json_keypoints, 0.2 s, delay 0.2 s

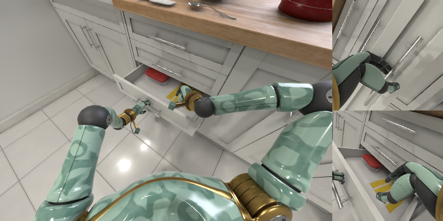R 436 -106 661, 32 31 -90, 93 -30 23, 18, tips 13 18 104, 12 61 105, 5 36 62. L 520 42 506, 49 -30 -82, -58 59 -56, 34, tips 13 -16 105, 18 -63 105, 4 -61 105. Camera 125 -11 1043, 55 -9 -83, -15 -99 0
{"right": {"points": [397.1, -143.4, 768.1, 418.0, -100.6, 656.3, 453.5, -112.2, 665.1], "thumb": [12.9, 17.8, 104.2], "index": [12.2, 61.3, 104.7], "middle": [5.5, 36.3, 61.9]}, "left": {"points": [461.4, 78.5, 604.1, 504.3, 58.4, 490.6, 535.5, 26.5, 520.8], "thumb": [12.7, -15.7, 104.6], "index": [17.7, -63.1, 105.3], "middle": [3.5, -61.3, 104.7]}}

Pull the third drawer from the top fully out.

{"right": {"points": [397.7, -144.6, 767.6, 418.7, -101.8, 655.9, 453.9, -113.3, 664.6], "thumb": [12.7, 17.9, 104.1], "index": [12.1, 61.0, 104.7], "middle": [5.4, 36.4, 62.0]}, "left": {"points": [462.8, 77.6, 603.6, 509.8, 53.0, 494.3, 532.4, 30.0, 516.0], "thumb": [12.8, -24.2, 104.6], "index": [17.7, -55.0, 105.3], "middle": [3.5, -52.9, 105.5]}}
